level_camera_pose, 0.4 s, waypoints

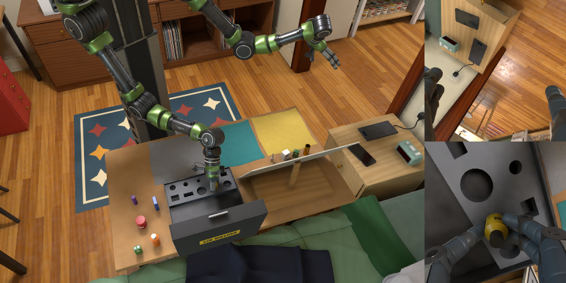R -36 1147 704, 1 100 2, 5 -2 100, 20, tips 0 -20 145, 12 17 146, -12 18 147. L 505 974 1276, 48 88 -4, -54 33 77, 126, tips 0 75 145, 12 -74 147, -12 -74 147. Base. Camera 1198, -3 77 63, 100 4 0
R491787426501600502505498600020t500500500i500500500m500500500 L626743569548588496446533577126t500500500i500500500m500500500 B500500500

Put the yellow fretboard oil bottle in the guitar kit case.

R491787426500600502505498600026t500497500i500503500m500503500
